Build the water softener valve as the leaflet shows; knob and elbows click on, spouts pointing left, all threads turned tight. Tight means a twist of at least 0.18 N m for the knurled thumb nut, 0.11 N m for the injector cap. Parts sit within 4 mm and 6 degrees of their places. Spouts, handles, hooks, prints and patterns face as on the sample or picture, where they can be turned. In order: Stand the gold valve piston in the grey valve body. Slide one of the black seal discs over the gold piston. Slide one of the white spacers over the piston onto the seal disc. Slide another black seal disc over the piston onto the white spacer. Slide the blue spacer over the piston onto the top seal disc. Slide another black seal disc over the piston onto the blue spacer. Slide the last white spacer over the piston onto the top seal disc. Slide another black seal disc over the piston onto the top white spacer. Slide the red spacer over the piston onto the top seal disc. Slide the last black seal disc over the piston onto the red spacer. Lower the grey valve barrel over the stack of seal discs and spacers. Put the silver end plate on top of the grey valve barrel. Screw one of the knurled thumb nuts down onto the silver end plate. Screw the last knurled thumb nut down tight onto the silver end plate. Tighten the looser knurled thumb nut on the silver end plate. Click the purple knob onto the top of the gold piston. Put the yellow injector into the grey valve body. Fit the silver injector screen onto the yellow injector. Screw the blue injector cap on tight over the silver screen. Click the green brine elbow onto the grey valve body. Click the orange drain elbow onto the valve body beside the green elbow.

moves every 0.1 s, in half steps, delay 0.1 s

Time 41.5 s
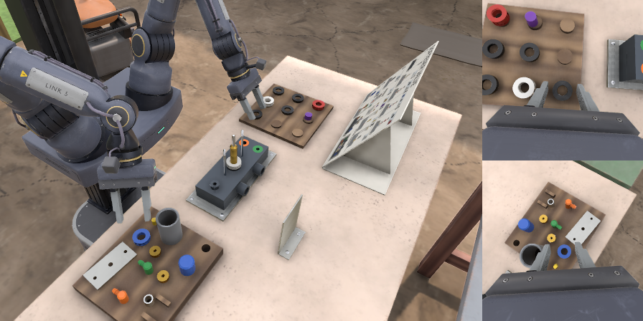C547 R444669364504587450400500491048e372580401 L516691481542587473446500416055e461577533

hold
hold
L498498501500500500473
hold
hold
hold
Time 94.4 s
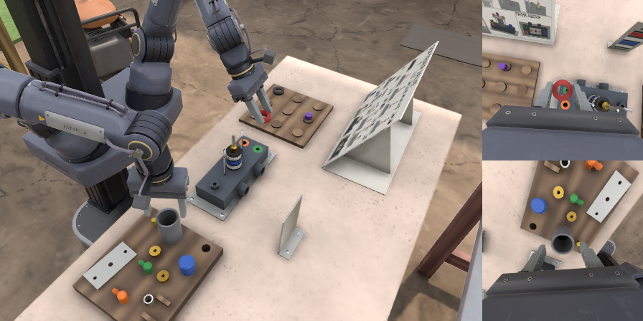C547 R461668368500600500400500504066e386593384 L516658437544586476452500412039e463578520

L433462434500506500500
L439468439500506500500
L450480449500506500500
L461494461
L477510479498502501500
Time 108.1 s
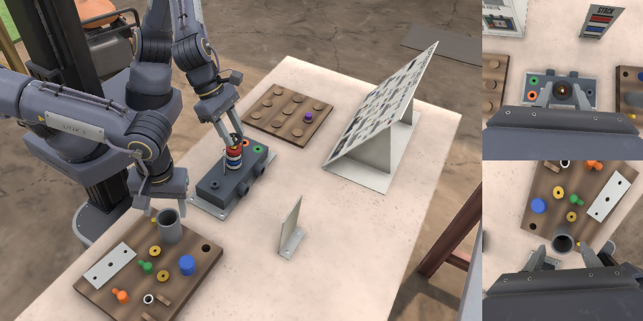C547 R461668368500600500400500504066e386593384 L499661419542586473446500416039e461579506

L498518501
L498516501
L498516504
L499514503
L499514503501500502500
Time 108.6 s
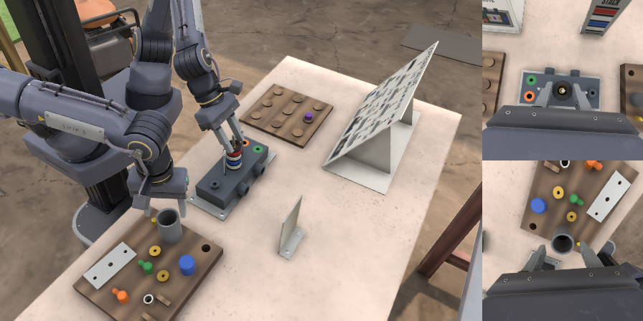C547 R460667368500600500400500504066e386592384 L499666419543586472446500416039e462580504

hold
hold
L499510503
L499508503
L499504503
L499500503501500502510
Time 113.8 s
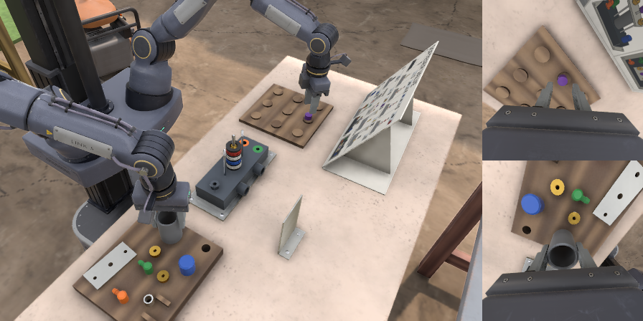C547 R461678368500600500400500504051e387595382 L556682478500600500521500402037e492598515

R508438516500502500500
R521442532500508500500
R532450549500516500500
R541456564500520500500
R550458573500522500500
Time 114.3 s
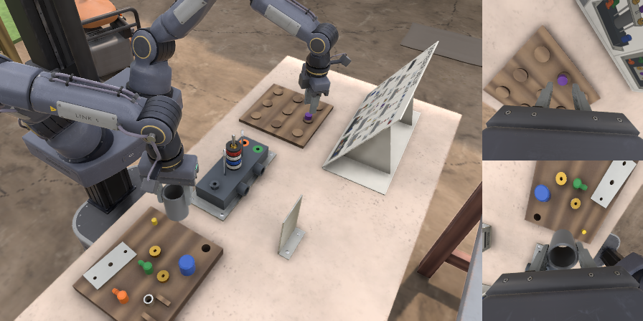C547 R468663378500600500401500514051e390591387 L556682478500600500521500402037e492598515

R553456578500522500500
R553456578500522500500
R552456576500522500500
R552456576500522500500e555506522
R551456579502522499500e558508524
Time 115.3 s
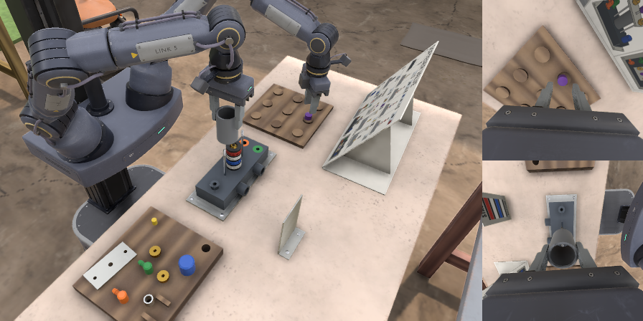C547 R495642416500600500414500551051e416592402 L556683478500600500521500402037e492598515

R511510521500506500500
R503518508
R497514499502500499500
hold
hold
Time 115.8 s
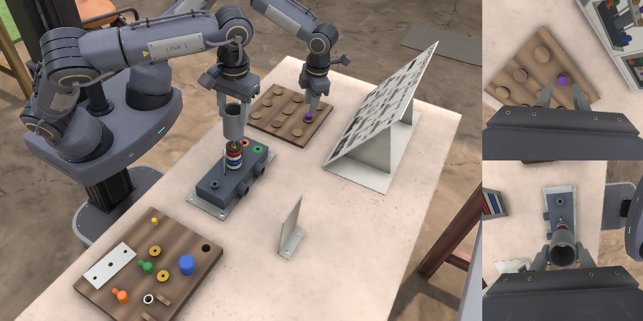C547 R497645420500600500416500554051e421593404 L556682478500600500521500402037e492598515

R498498501
hold
R497494499
R496490498
R497490499
hold
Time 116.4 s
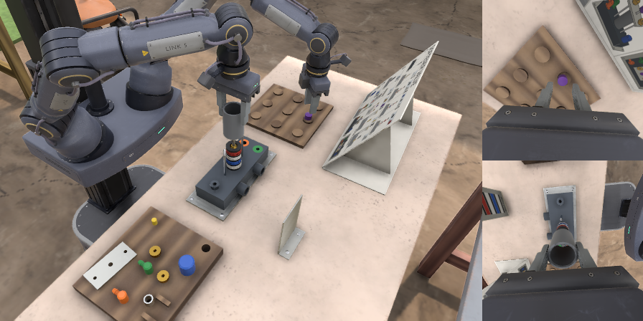C547 R497643420500600500416500554051e420593404 L556682478500600500521500402037e492598515

R497498499
hold
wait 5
R497512499
R497524499
R497536499
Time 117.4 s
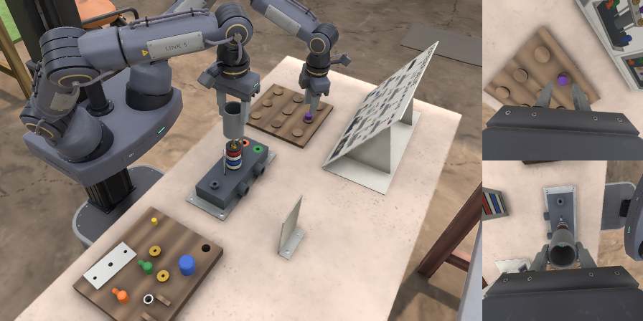C547 R497644420500600500416500554051e420593404 L556682478500600500521500402037e492598515

R497540499
R497534499
R497524499
R497516499
R497518499
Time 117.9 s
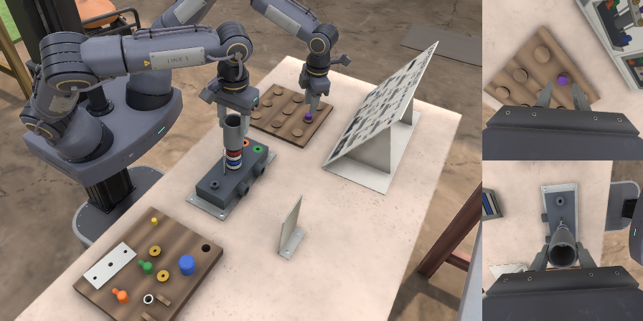C547 R497654420500600500416500554051e420594402 L556682478500600500521500402037e492598515

R497530499
R498544501
R499558498
R499566498e512520485
R499564498e512522485
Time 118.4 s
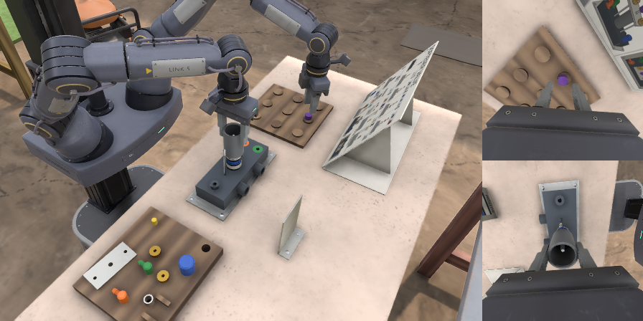C547 R497662420500600500416500554051e421596401 L556682478500600500521500402037e492598515

R497560499e511518488
R497552499e511514491 L498498501
R497540499e510512493
R497526499
hold
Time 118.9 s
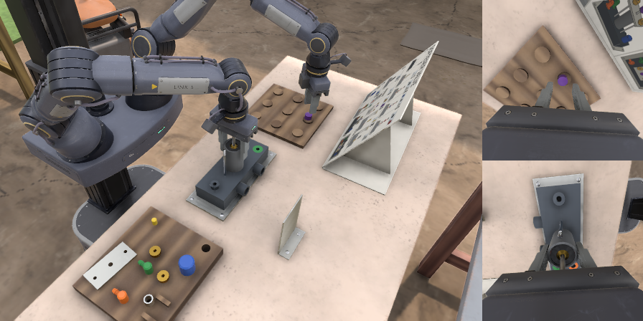C547 R497674420500600500416500554051e423599398 L556683478500600500521500402037e492598515

hold
R497508499
R497500499500500500510
hold
hold
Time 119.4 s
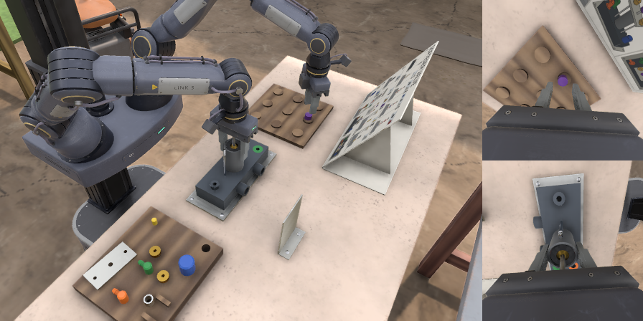C547 R497674420500600500416500554051e423599399 L556683478500600500521500402037e492598515

hold
hold
hold
R497494499
R497480499
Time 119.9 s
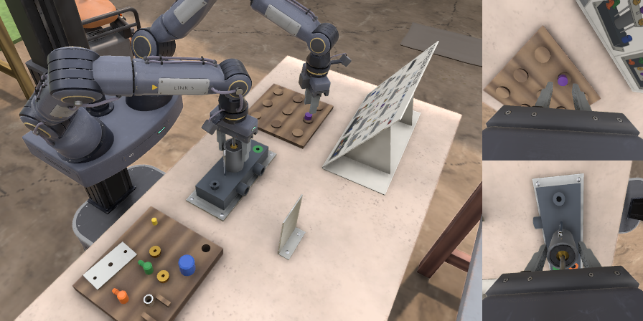C547 R497674420500600500416500554061e423599398 L556683478500600500521500402037e492598515

R497462499
R494444499
R488436493
R470456472500502500500
R449482447500504500506
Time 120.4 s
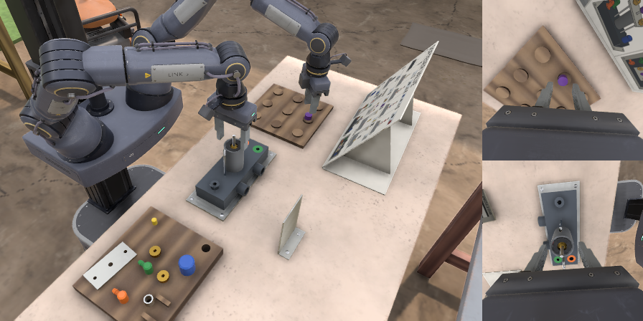C547 R496662418500600500416500554061e420596400 L556683478500600500521500402037e492598515

R434504431500504500500
R426514426500504500500
R425520425
R424520423498504501500
R424520423e432492480
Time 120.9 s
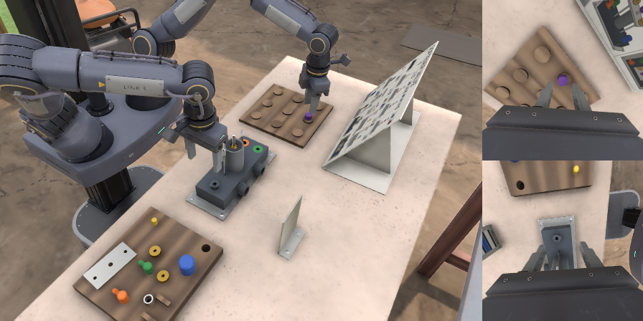C547 R478664399500600500418500557067e403590393 L556683478500600500521500402037e492598515

R425520425500504500500
R425520425
R426518426500504500500
R425518425
R425520425500504500500
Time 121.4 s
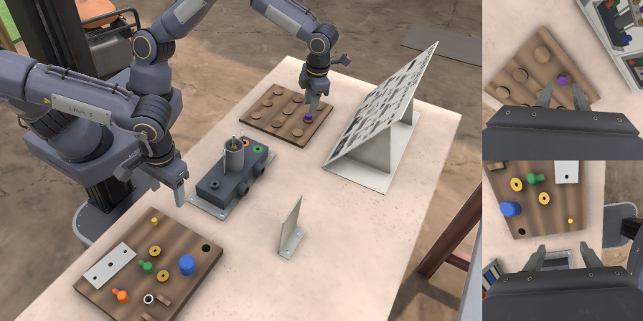C547 R456670377500600500420501560067e382587391 L556682478500600500521500402037e492598515

R425520425
R428520425498504501500
R425520425498504501500
R430518429500504500500
R438514438
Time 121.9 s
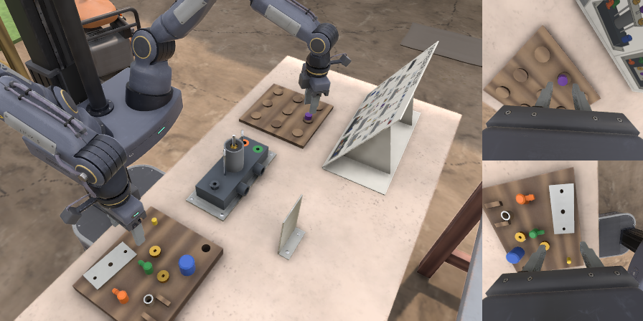C547 R436676356500600500422500562067e373586391 L556682478500600500521500402037e492598515

R448514450500502500500
R469516470
R486520485
R496512498
hold
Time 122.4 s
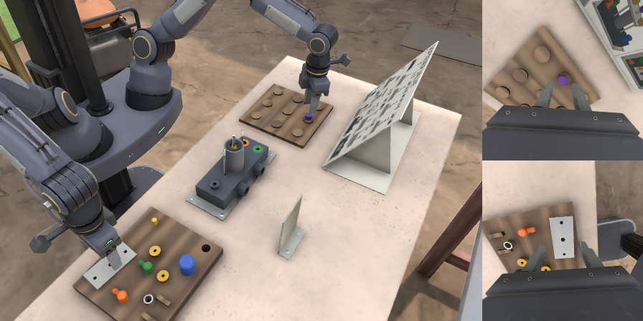C547 R429680348500600500422500563067e371588390 L556682478500600500521500402037e492598515

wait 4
R501500502
hold
hold
hold
R498510501
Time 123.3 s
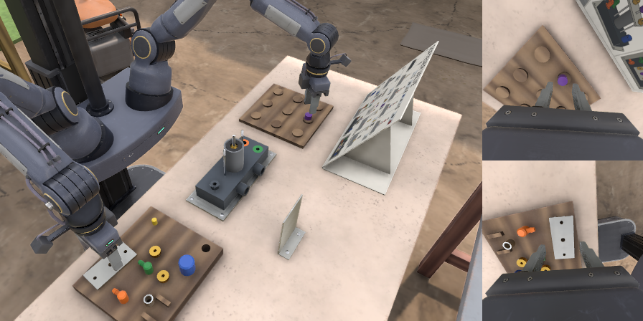C547 R429681349500600500422500563067e371588390 L556682478500600500521500402037e492598515

R498526501498502501500
R497536502
R498536501500500500500
R498530501
R498522501
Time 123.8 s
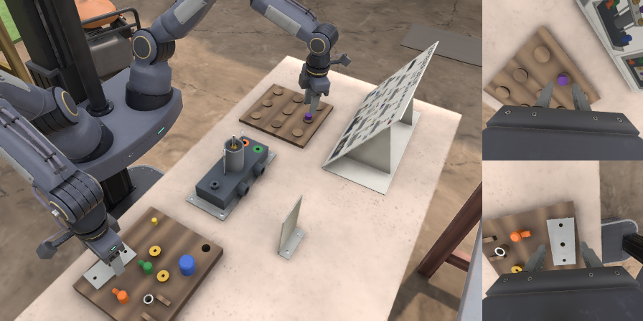C547 R429688349500600500423500564067e373590387 L556682478500600500521500402037e492598515

hold
R498502501
hold
R498498501500500500473
hold
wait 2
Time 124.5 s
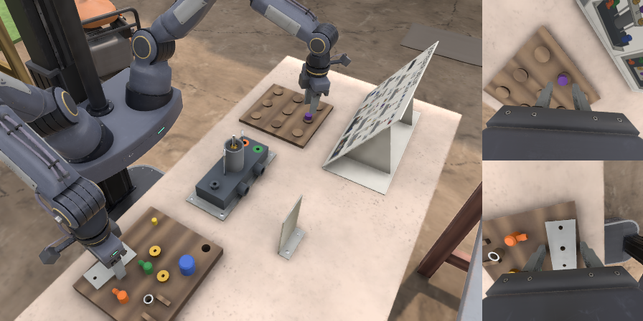C547 R429691349500600500423500564067e373591386 L556682478500600500521500402037e492598515

hold
hold
hold
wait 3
R499480503
R500460504
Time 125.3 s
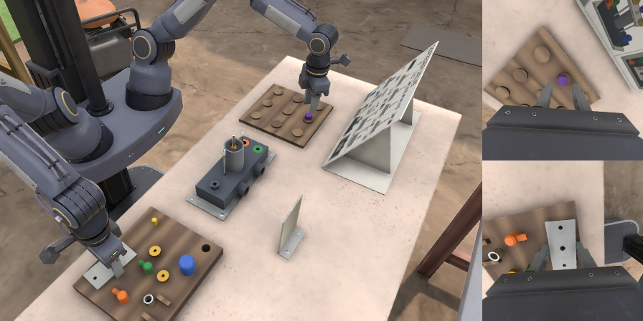C547 R429689349500600500423500564052e373590386 L556683478500600500521500402037e492598515

R507442510
R518436520
R538444540500498500500
R555458560
R565466570500496500500e520498501
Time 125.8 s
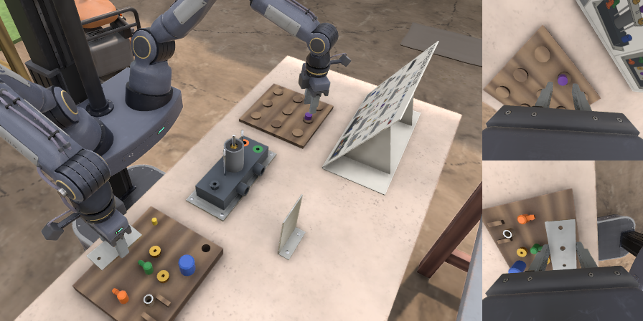C547 R435676355500600500422500563052e372587391 L556682478500600500521500402037e492598515

R568468575e524502496
R570468579500496500500
R572468577500496500500
R571468576502496499500
R572468577501496497500
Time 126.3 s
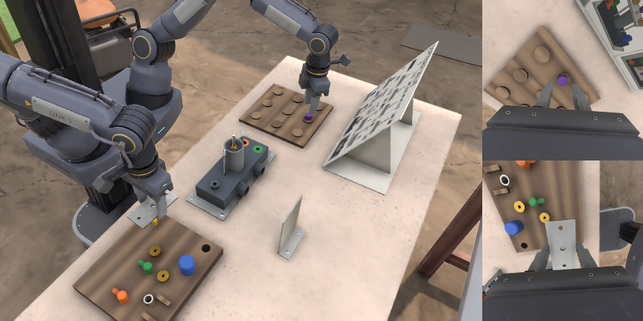C547 R454668375499600499420500560052e380586392 L556683478500600500521500402037e492598515

R571468576499496498500
R573468579500496500500
R572468577
R572468577500496500500
R572468577
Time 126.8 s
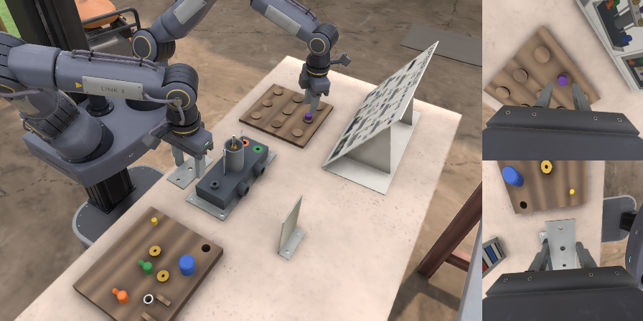C547 R474660396499600500418500558052e395588393 L556683478500600500521500402037e492598515

R570468574502496499500
R566470572502496499500
R562472570499496498500
R553482559
R541496545
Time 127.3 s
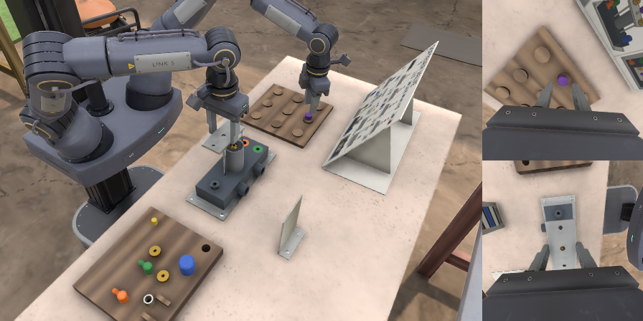C547 R493652416500600499416500555052e414592399 L556683478500600500521500402037e492598515

R521512522502498499500
R505520508
R498514501
R497504499
hold
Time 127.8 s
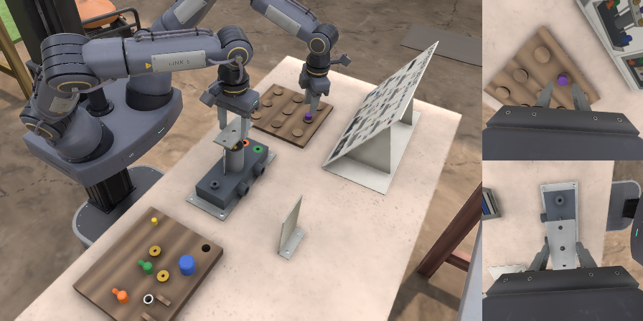C547 R497655420500600500416500554052e421595402 L556683478500600500521500402037e492598515

hold
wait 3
R494496499e503506493
hold
hold
hold
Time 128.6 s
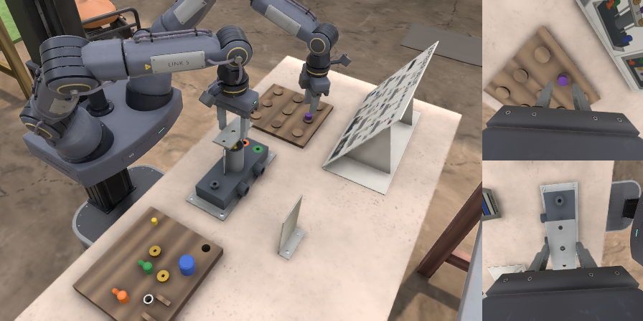C547 R497655420500600500416500554052e421595401 L556683478500600500521500402037e492598515

R499510498
R499520498
R499522498
R498518501
R498516501
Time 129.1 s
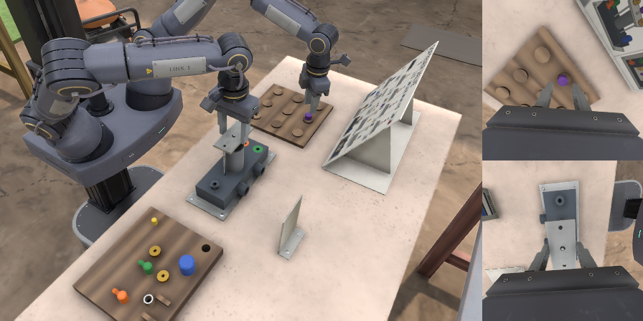C547 R497659420500600500416500554052e421596401 L556683478500600500521500402037e492598515

R497516499
R497516499
R497514499
R498514501
R496514500
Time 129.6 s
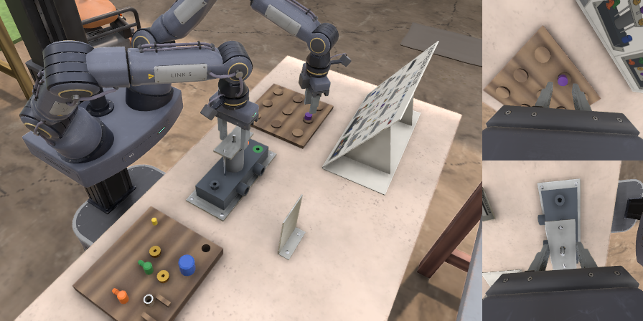C547 R497665420500600500416500554052e422597400 L556683478500600500521500402037e492598515

R497508499
hold
hold
R498502501500500500510
R498502501500500500508
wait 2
